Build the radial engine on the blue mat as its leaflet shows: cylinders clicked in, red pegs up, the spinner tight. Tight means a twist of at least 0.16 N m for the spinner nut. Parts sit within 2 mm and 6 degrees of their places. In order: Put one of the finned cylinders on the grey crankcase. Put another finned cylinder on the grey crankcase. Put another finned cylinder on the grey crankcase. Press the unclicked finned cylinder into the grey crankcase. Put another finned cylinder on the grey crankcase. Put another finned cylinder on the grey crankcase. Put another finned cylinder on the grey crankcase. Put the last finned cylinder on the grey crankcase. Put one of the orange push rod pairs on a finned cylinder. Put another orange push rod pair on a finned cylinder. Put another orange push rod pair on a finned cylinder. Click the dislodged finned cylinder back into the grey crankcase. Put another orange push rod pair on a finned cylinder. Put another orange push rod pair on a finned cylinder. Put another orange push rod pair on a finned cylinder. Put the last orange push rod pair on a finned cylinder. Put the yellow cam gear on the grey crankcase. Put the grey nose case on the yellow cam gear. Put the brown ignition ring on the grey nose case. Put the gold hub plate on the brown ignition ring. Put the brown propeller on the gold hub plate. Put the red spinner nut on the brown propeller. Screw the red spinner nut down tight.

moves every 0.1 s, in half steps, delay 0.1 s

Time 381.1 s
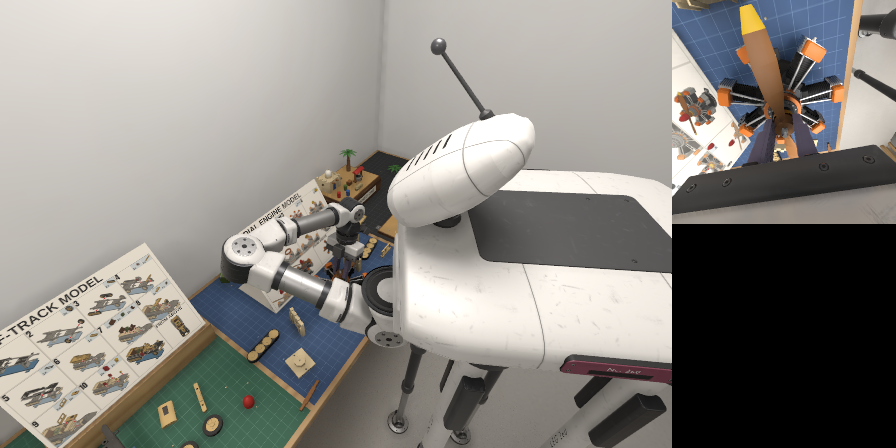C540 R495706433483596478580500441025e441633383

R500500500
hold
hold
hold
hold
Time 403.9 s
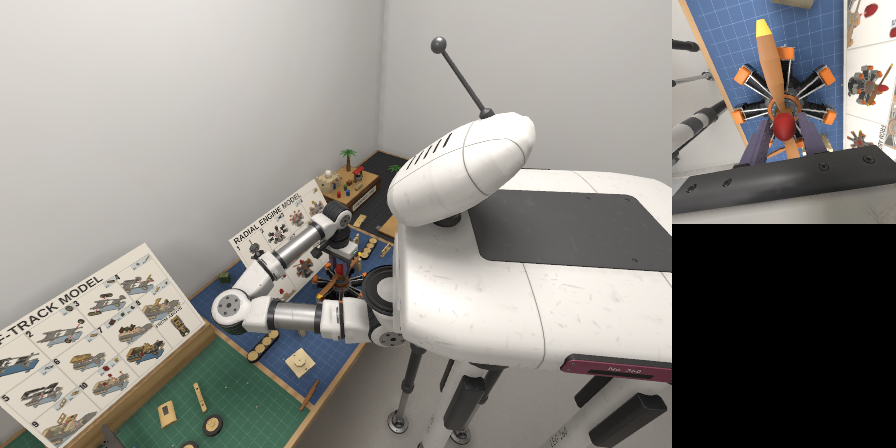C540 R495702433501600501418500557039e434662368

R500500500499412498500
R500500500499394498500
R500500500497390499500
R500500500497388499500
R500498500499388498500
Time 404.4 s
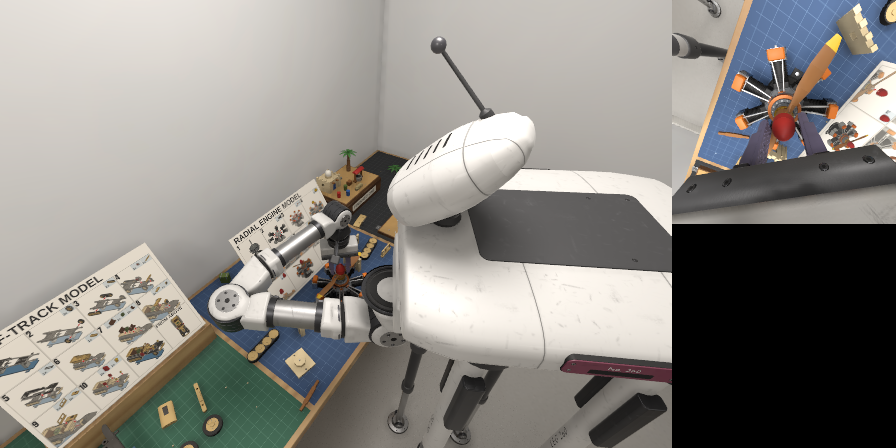C540 R495702433501600501410501457039e434654366

R500500500500390500500
R500500500497390499500
R501500502497390499500
R501500502499388498500
R500500500500388500500
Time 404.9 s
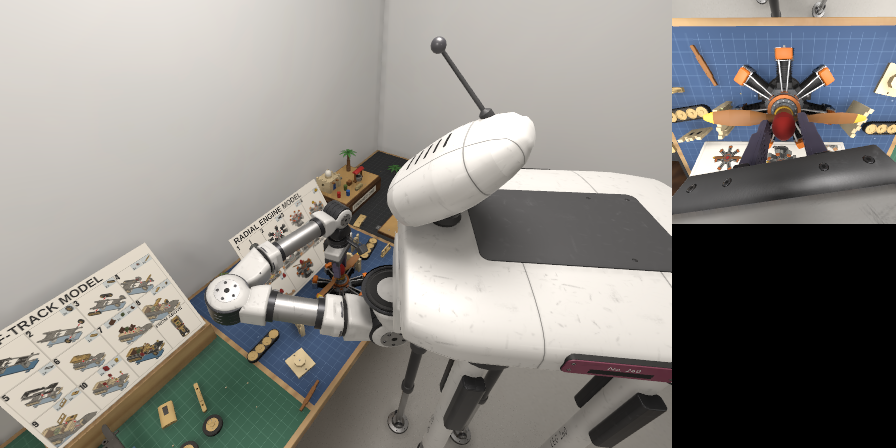C540 R495702433501600501491501400039e436644364

R499500498499390498500
R500500500499390498500
R500500500497388499500
R500498500497388499500e508478498
R500498500499390498500e504496498
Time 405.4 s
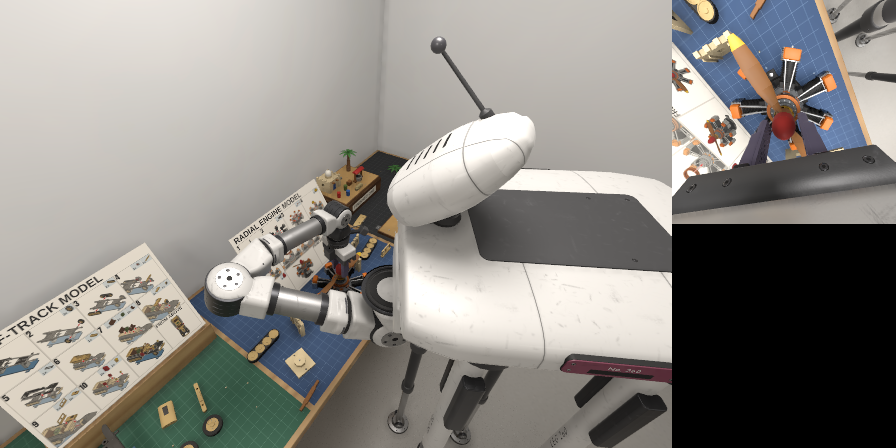C540 R495702433501600500575499434039e438634362

R500500500500390500500e497508499
R500500500498388501500e498502501
R503500501497388499500e501494502
R500500500499390498500e502500499
R500500500500390500500e499502498
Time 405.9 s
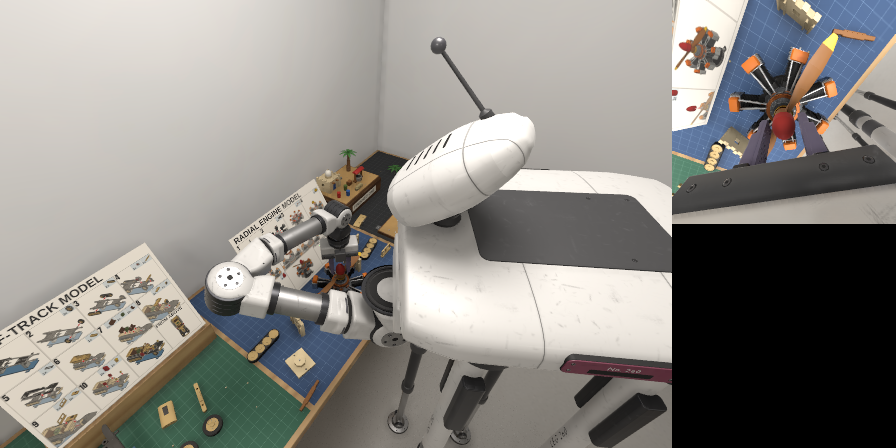C540 R495702433501600501592498540039e438634362

R500500500498388501500e496506502
R500500500497388499500e503492501
R500502500499390498500e502500499
R500500500500390500500e502496499
R500500500497388499500e501500502
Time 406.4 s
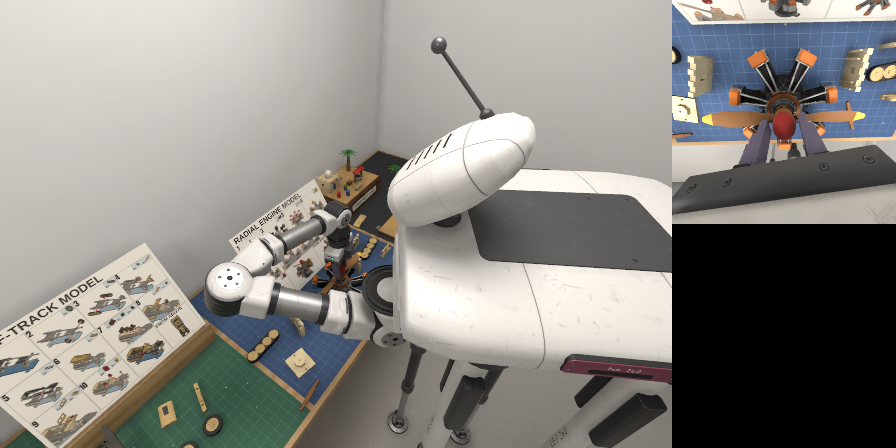C540 R495702433501600501522498598039e438633362

R500500500497388499500e501498502
R500500500497396499500
R500500500500436500500
R500500500500476500500
R500500500500496500500
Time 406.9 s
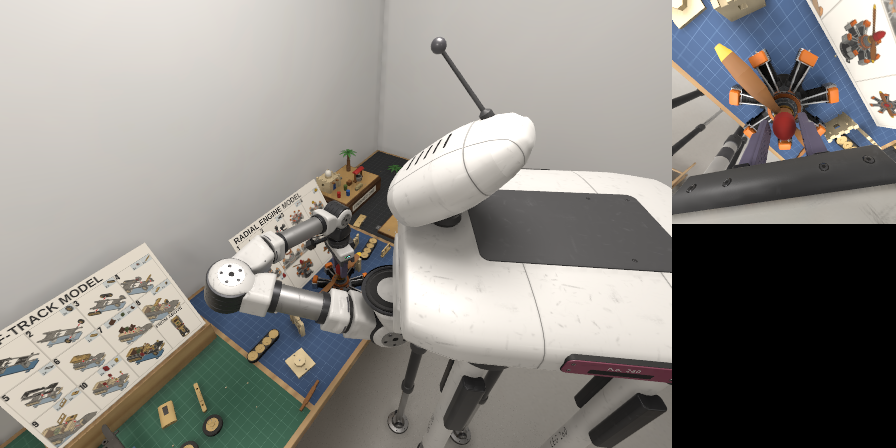C540 R495702433501600501453500588039e440630361

R500500500500500500494
hold
hold
hold
R500500500500502500494
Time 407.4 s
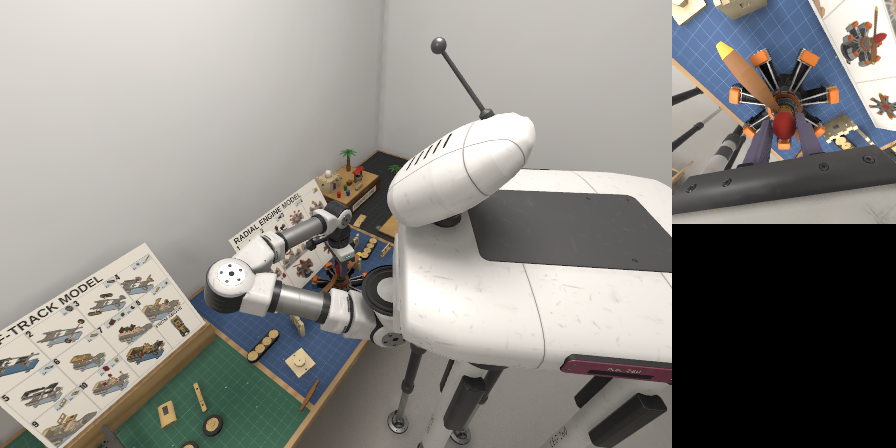C540 R495702433501600501453500588033e440630361

hold
R499500498500500500494
hold
R499500498500508500500e498508501
R500500500500546500500e491524505
R500500500501588502500
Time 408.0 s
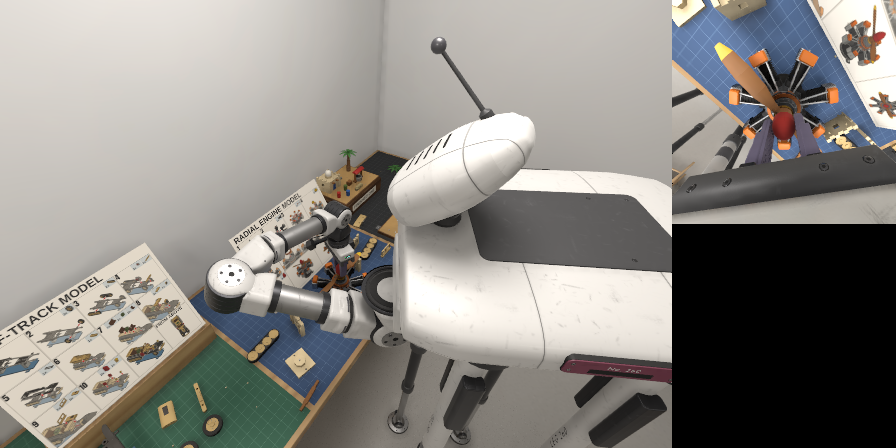C540 R495702433501600501459500591029e439632362

R500500500503608501500e486546507
R499500498503610501500
R500500500503610501500e488546506
R500500500503612501500
R500500500503612501500
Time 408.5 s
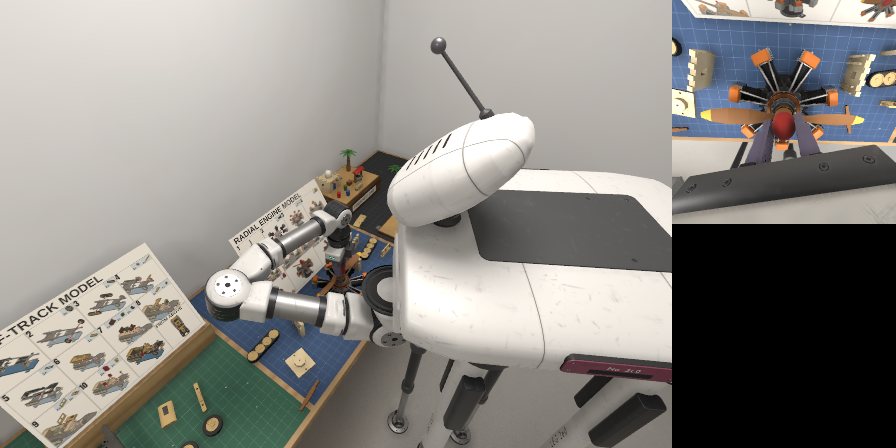C540 R495702433501600500554499584029e436644364

R500500500503610501500e492542506
R500500500502610499500
R500500500502612499500
R500500500504612498500
R500500500504612498500e497540504
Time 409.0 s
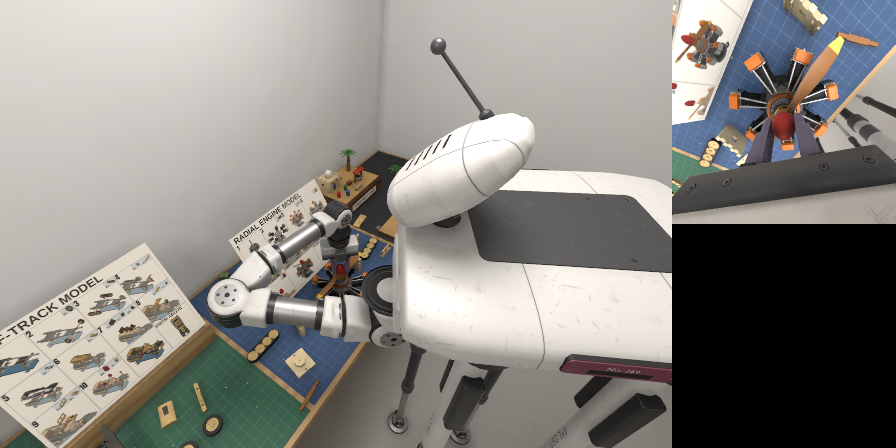C540 R495702433500600500600500495029e434654366

R500500500502610499500
R500500500502610499500e501498497
R500500500503612501500
R500500500503612501500e500506500
R500500500501612502500e499492498
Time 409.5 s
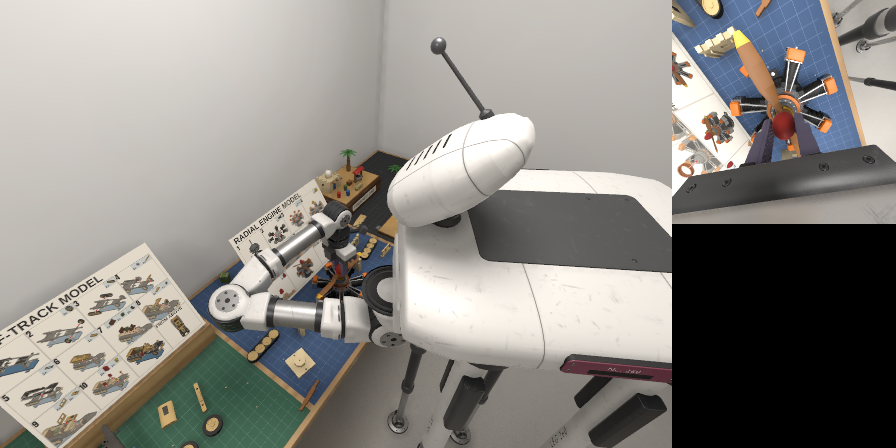C540 R495702433501600501547500412029e434658367

R500500500501612502500
R500500500503612501500e501506502
R500500500503612501500e500490496
R500500500503610501500
R500500500503610501500e497514499
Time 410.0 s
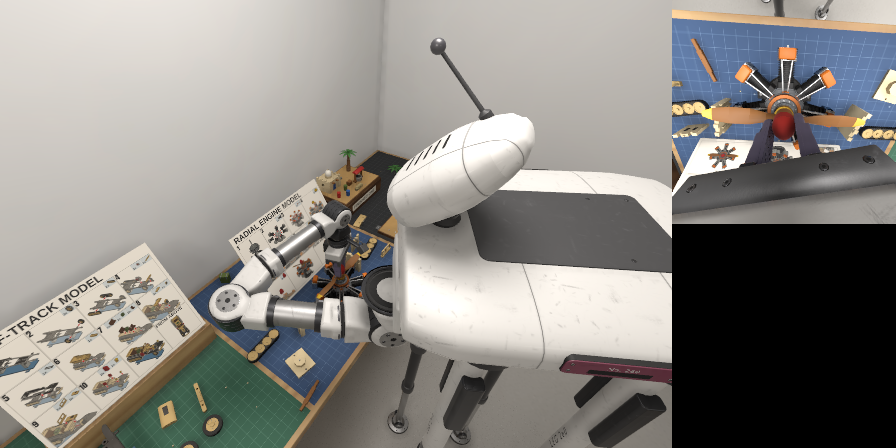C540 R495702433501600500439501421029e434657367

R500500500503612501500e500492496
R500500500503612501500
R499500498502612499500
R499500498502612499500
R499500498502612499500
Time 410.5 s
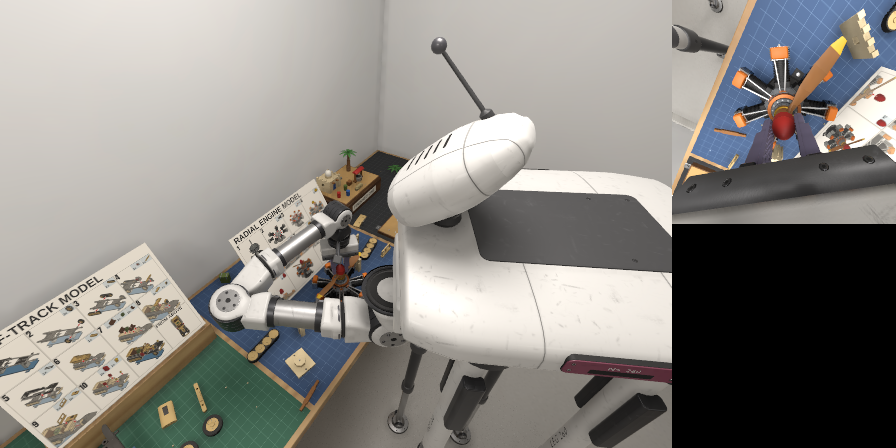C540 R495702433501600500400501503029e434660368

R499500498502604499500
R499500498502564499500
R499500498500522500500
R499500498500504500500
hold
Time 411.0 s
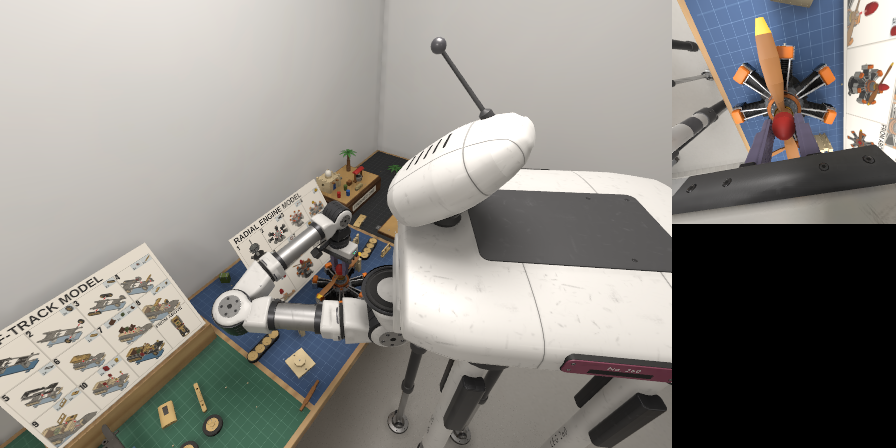C540 R496702433501600501419500559029e434664369

hold
R500500500500500500500
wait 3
R500500500500500500510
R500500500500500500509
hold
hold
R500500500500496500500
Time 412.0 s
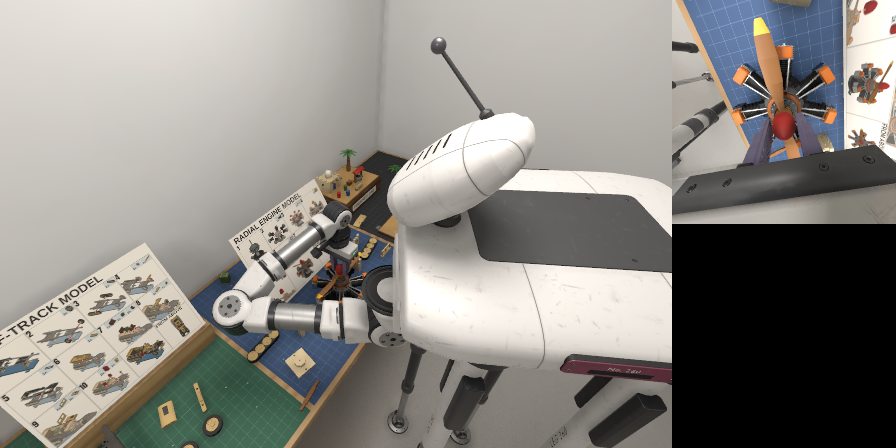C540 R496702433501600501420500560038e434664369

R500500500500460500500e499454485
R499500498499418498500e502432477
R499498498497394499500
R500500500497390499500
R498500501499390498500
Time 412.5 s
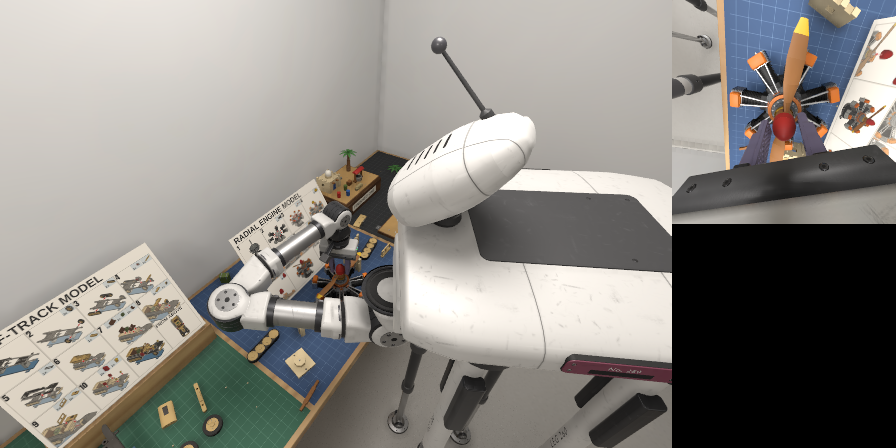C540 R495702433501600501400501492038e434652366

R500500500500388500500
R502500499497388499500
R502500499497390499500
R498500501499390498500e504478491
R500500500499388498500e504484494
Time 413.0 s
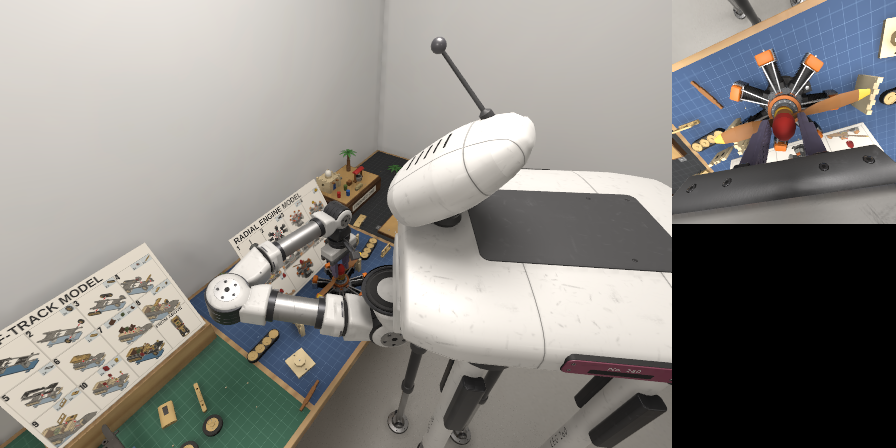C540 R495702433501600501447501415038e436643363

R500500500499388498500
R500500500498390501500
R500498500498390501500
R500500500499388498500e512468494
R500500500499388498500e503494496
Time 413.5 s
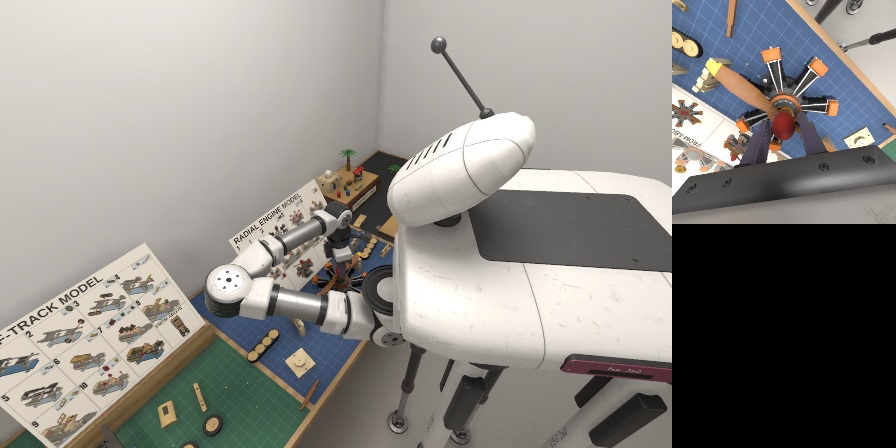C540 R495702433501600501547500412038e438633362

R500500500499390498500e498510501
R500500500497390499500e500498500
R500500500497388499500e498502501
R500500500500388500500e502498499
R500500500500390500500e498508501
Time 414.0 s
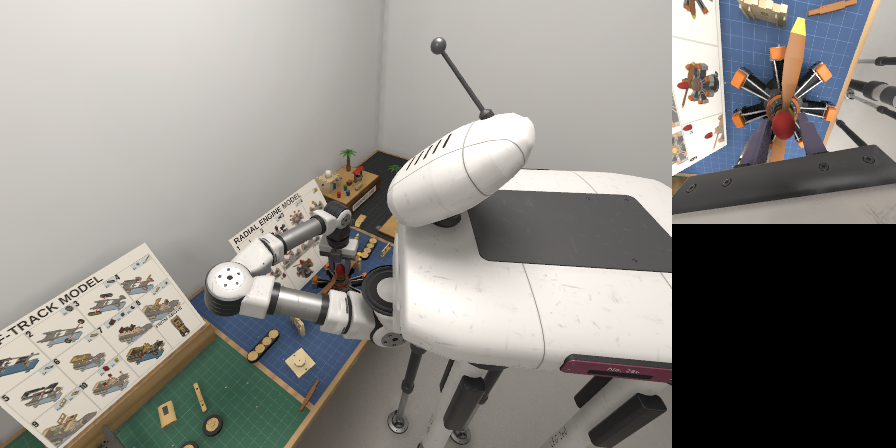C540 R495702433501600501600499496038e438634362

R500500500497390499500e501498502
R501500502497388499500e499502503
R500500500498388501500e500498500
R500500500500388500500e502496499
R500500500499388498500e501498497
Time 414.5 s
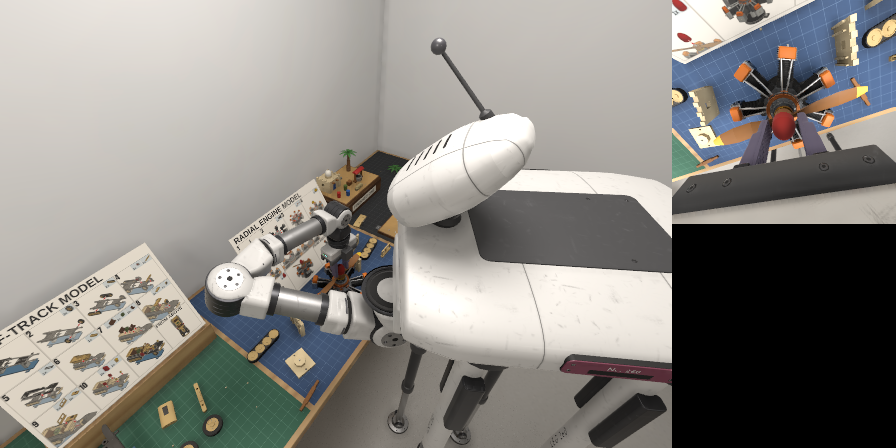C540 R495702433501600501554499584038e438634362

R500500500497390499500e504488498
R500500500497390499500e503494501
R500500500498392501500e500496500
R500500500500426500500
R500500500500470500500
